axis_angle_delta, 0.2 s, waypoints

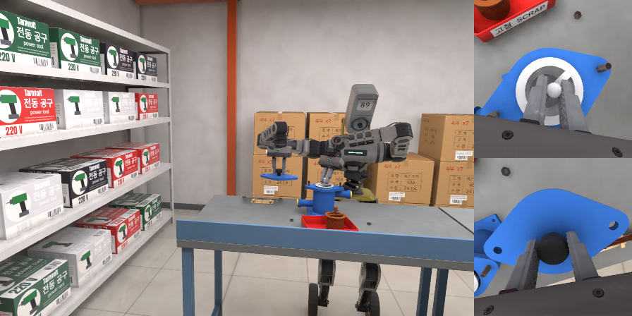R 423 -385 1048, 0 0 -100, -12 -99 0, 33. L 380 -166 1005, 46 -28 -84, -52 -85 0, 15. Base. Camera 2009 -240 1384, -96 -21 -17, -22 98 1

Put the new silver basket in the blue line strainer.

right position: 0.0 0.1 0.4; rotation: -0.35 -0.93 -0.08 0.1; gripper: 0.0
left position: -0.1 -0.1 -0.4; rotation: -0.65 -0.70 -0.29 0.1; gripper: 0.0
